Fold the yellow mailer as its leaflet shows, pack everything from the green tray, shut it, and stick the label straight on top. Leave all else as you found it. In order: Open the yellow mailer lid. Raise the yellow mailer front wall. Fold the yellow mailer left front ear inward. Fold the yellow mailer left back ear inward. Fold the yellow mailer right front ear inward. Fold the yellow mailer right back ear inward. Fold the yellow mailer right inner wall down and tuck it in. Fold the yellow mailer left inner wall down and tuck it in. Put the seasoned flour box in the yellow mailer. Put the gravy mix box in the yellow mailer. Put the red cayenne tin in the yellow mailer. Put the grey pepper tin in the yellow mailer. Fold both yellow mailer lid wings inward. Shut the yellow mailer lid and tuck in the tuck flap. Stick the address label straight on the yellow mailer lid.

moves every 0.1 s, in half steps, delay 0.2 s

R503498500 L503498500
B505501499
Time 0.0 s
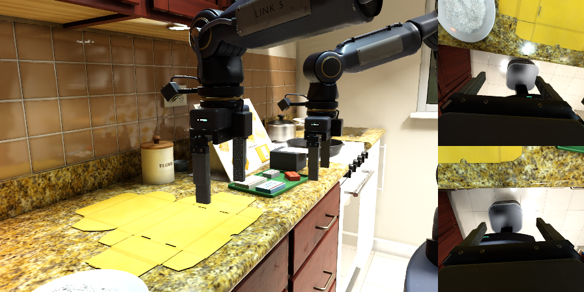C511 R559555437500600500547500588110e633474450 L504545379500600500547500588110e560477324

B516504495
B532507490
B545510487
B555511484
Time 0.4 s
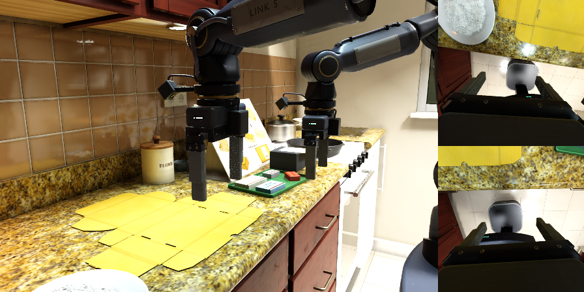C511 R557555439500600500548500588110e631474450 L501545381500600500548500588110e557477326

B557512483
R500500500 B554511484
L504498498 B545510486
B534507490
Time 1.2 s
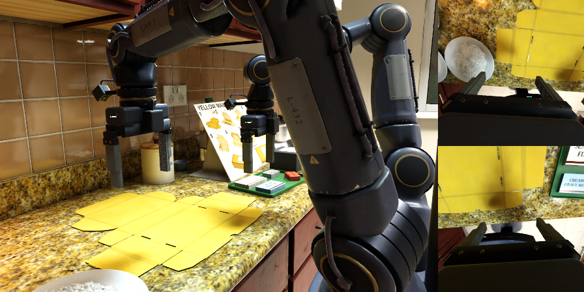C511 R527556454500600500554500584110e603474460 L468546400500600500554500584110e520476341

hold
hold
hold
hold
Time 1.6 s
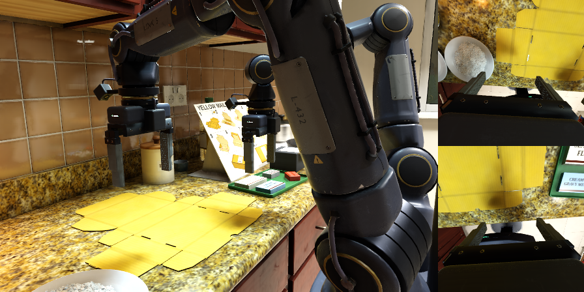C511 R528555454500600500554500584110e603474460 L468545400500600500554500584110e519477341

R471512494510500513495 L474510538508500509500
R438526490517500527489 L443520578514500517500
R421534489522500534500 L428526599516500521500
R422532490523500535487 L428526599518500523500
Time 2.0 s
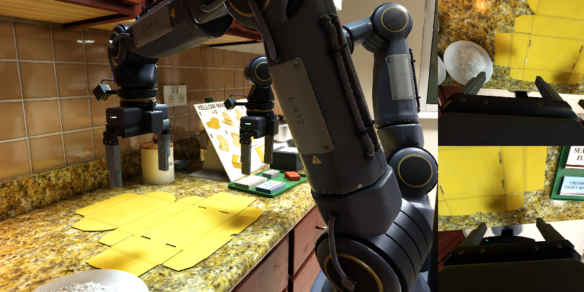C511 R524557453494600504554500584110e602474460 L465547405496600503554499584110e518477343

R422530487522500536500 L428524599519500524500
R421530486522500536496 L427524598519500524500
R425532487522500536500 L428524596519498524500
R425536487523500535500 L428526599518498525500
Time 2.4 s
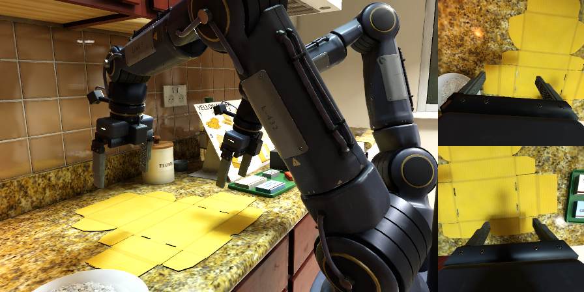C511 R507564452471594519554500584090e594474458 L450552425482597515554497584110e510481355

R435546490523500535500 L431526596518500525500
R445558494522500534500 L431530596519500524500
R464570496512498523500 L431540589519500524500
R477574499505498512500 L433550587518500523500
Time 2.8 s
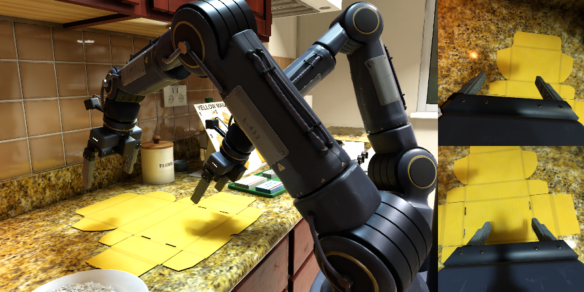C511 R492573450450580533555499584090e581475450 L435558445467591526554496584110e503488368

R490554502 L438558581514500517500
R499528502 L442566576509500510500
R502512501 L447570567505500507500
R503510500 L453570560
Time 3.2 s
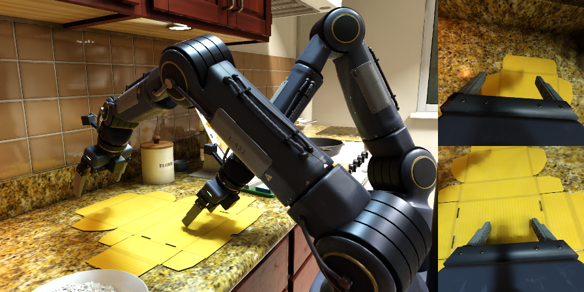C511 R488586450444575536554500584090e567479440 L421569463456583535555494583110e496499381

R503510500 L472542534
L488516511
hold
hold
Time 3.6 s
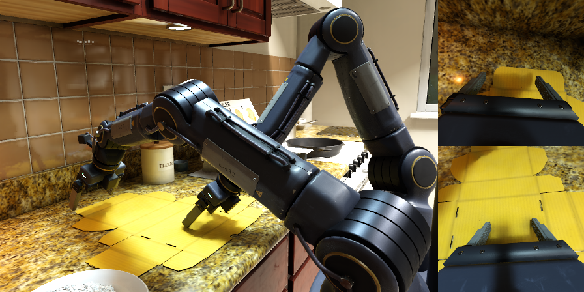C511 R488586450443574536554500584090e566480440 L414581473455581536555494583110e490515393

hold
hold
hold
L502496501
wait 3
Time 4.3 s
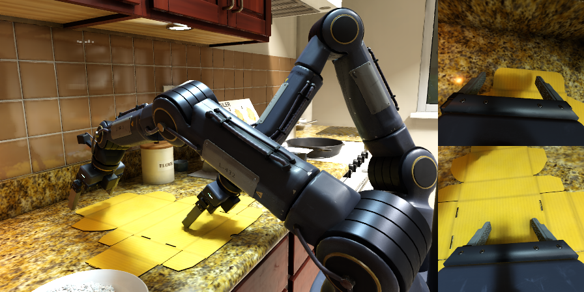C511 R488586450443574536554500584090e566480440 L413581473454581536555494583110e490516393

R503514500 L505514504
R503516500 L507528511500498500500
R503520500 L507532511497498497500
R503524500 L503522505
L503510503498500496500
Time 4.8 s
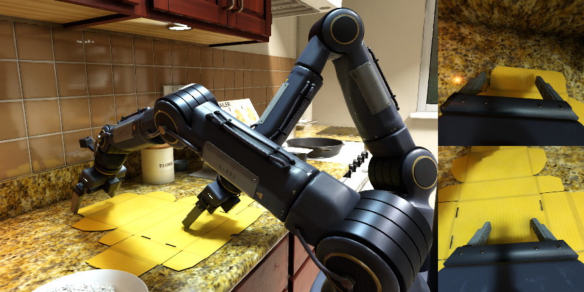C511 R488586450443573537554500584090e566480440 L414584474454581536554494584110e490517394

L503504505
L505502507
L507502511
L507502511
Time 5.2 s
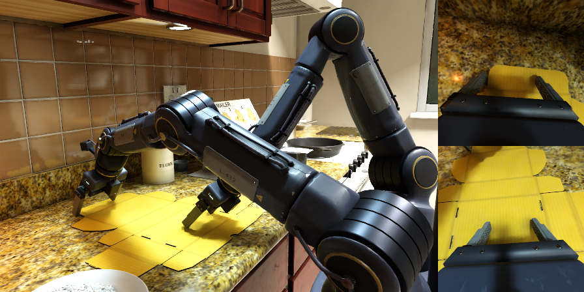C511 R488586450442573537554500584090e566480439 L414586475455583534554494584110e489520396

L508502509
L506500508502502501500
L506496508504502501500
L506490508510500501500
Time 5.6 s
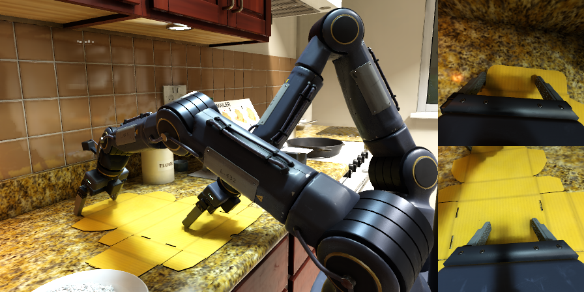C511 R488586450442573537554500584090e566480439 L415586476455583534554495584110e490521397

L508480506514500499500
R503524500498500496500 L509468505513502500500
L512460505510504501500
L513450503510504501500
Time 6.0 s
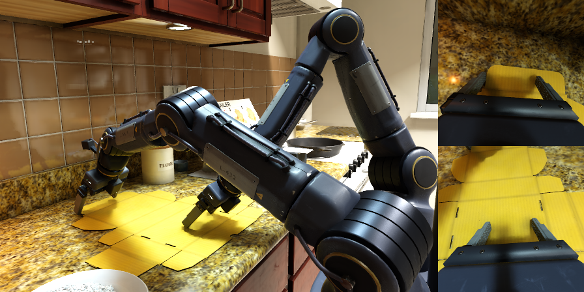C511 R488586450442573537554500584090e566480439 L415584476454580538554491584110e490518395

L517442501510504503500
L521436499512504507500
L524432496512506510500
L528434495511504509500
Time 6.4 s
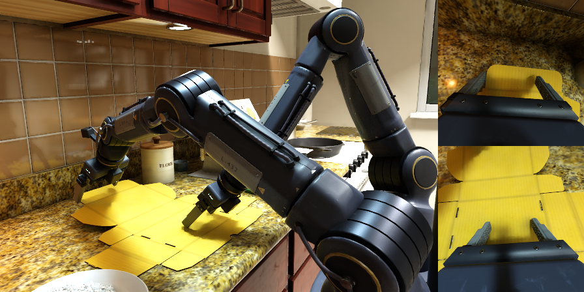C511 R488586450442572538555500584090e566480439 L416574475453576544556488582110e491512391

L529440493509504508500
L529448493506504508500
L528456495505502507500
L521470497
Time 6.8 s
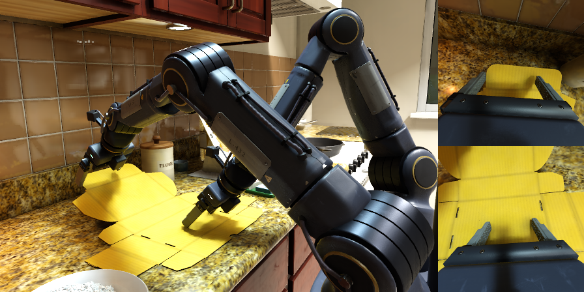C511 R488586450442572538555500584090e566480439 L420563473449570550560487579110e496501385

R503524500
hold
hold
hold
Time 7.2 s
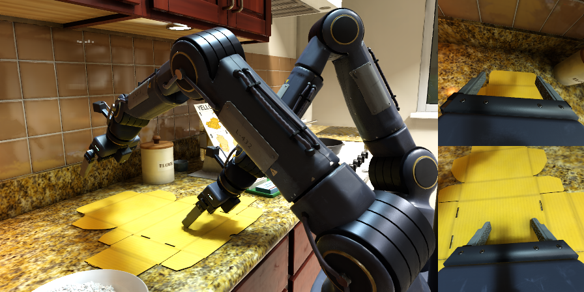C511 R488586450442572538555500584090e566480439 L423558473448568551560487579110e499496382

hold
L485522506498500499500
L470548511495500496500
L464570512491498492500
L465578507488494490500
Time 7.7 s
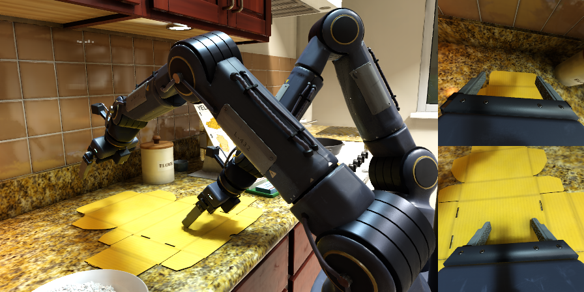C511 R488586450442572538555500584090e566480439 L421561473448569551560487579110e498498383

L475580505485494490500
L480580502483494489500
L491562505488498490500
L498544506492498494500
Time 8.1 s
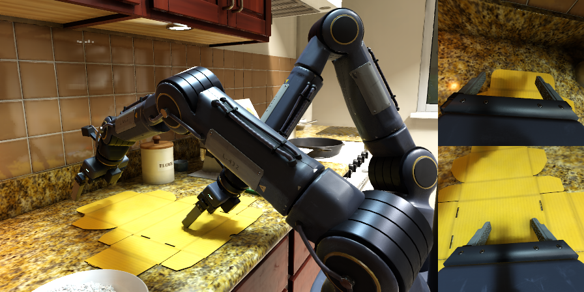C511 R488586450442573538555500584090e566480439 L415577475452577542557490582110e492510390

L502526504494498495500
L503514505494500498500
L505504507
L506502508
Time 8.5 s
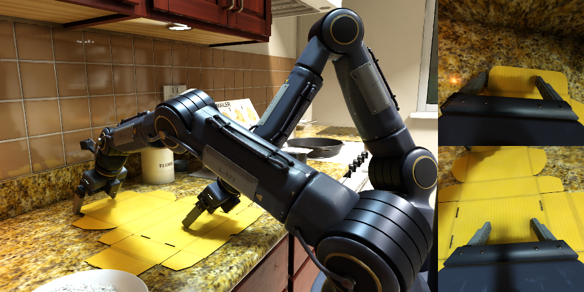C511 R488586450442573538555500584090e566480439 L414585476455582537555493583110e489519396

L506498505501500498500
L505496507504500498500
L506490505511500496500
L506484505516500493500
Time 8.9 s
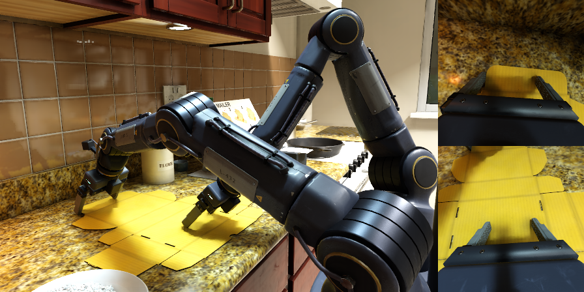C511 R488586450442573538555500584090e566480439 L415586477456582537555493583110e490521397

L506478502522502489500
L506472502525502489500
L507464501526504488500
L510458501526506485500
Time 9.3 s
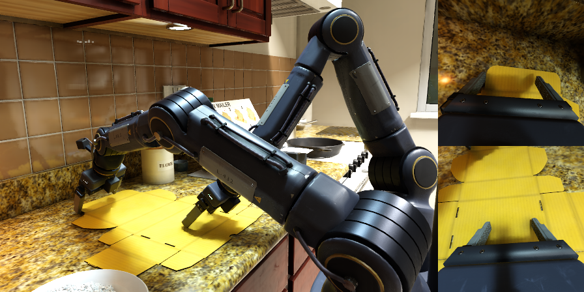C511 R488586450442573538555500584090e566480439 L415583477460579546555481581110e488519393

L513450497527512483500e470498439
L517444496530516483500e467502433
L519442493528518485500e468506435
L522442492527522486500e472510440
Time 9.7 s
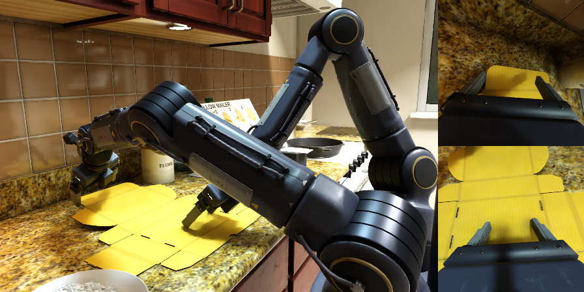C511 R488586450443573538555500583090e566480439 L416574476471573562557461573110e483517382

L525442489527526486500
L527442489526528488500
L527450489520526491500
L528458492515524494500
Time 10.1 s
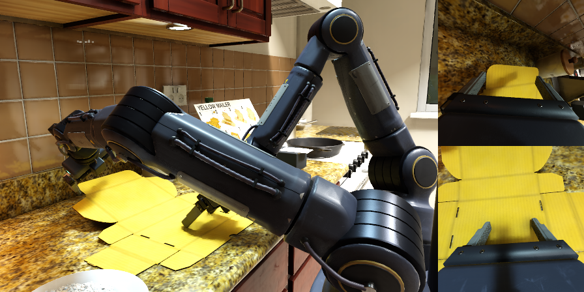C511 R488586450443572538555500583090e566480439 L418563473487562577562444555110e477518369

L526464493511522496500
L527466496509522495500
L520476501
L513490506504506498500
